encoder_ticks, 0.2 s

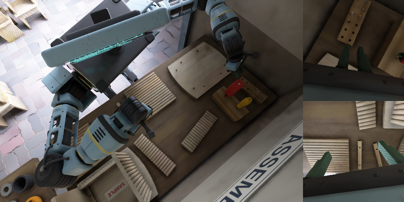R joints 143 42 -86 123 -69 96 -98, 403 -156 200, 0 0 -100, 0 -100 0, 110. L joints 137 63 -103 103 68 -68 47, 623 391 123, 53 12 -84, 6 -99 -11, 18. Torso joints 302. Base. Camera 556 -206 880, -26 22 -94, 77 64 -6
3672,2529,1068,3442,1262,3143,932,110,3603,2764,877,3216,2822,1272,2579,18,302,0,0,2048

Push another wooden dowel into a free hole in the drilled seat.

3671,2529,1068,3442,1261,3143,931,110,3578,2721,892,3063,2889,1298,2467,18,302,0,0,2048
